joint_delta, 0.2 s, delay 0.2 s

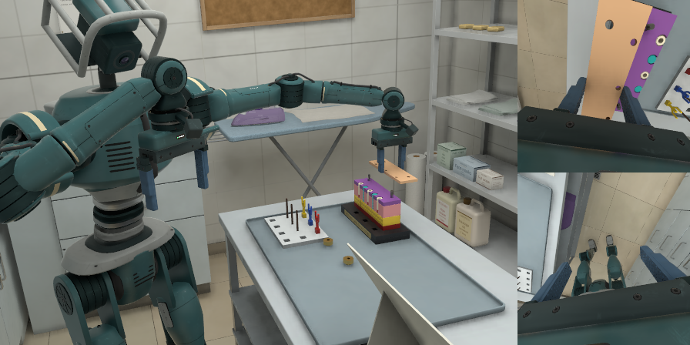R joints 96 34 -65 106 -76 115 -103, 396 -128 1229, 0 0 -100, 0 -100 0, 110. L joints 96 76 -108 45 99 -83 -67, 382 702 1025, -1 0 -100, -57 -82 0, 54. Torso joints 492. Base. Camera 1110 -698 1573, -63 70 -33, 75 65 -6

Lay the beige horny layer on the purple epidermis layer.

R500501500501501500501500 L512533503577474495542490 B500500500
